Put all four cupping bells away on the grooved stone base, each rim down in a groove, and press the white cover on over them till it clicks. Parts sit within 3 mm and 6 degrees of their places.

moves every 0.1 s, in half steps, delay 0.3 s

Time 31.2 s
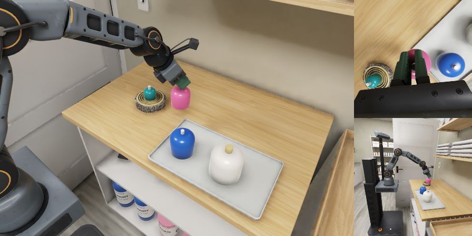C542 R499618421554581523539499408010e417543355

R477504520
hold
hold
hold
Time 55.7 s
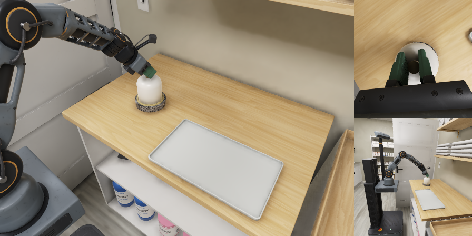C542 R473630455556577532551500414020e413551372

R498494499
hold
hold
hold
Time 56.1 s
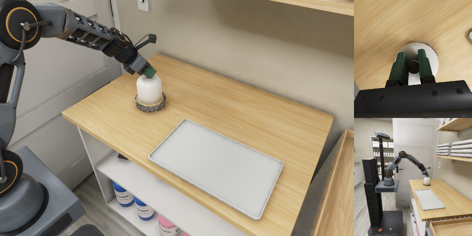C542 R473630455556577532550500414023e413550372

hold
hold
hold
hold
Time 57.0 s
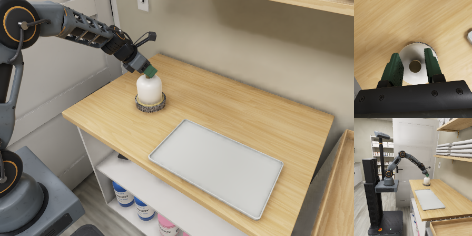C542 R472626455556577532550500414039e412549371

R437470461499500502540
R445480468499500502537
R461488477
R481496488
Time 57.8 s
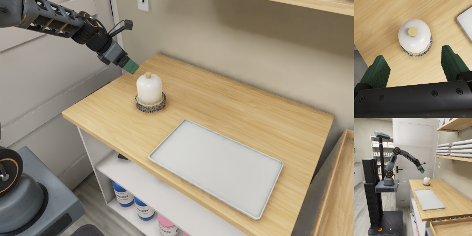C542 R455615445555577532551500414093e402540357

hold
hold
hold
hold
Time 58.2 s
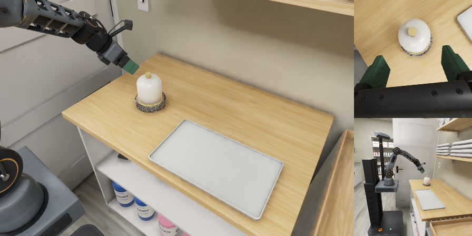C542 R455615445555577532551500414093e402540357

hold
hold
hold
hold
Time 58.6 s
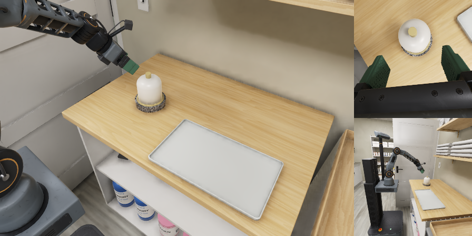C542 R455615445555577532551500414093e402540357

done
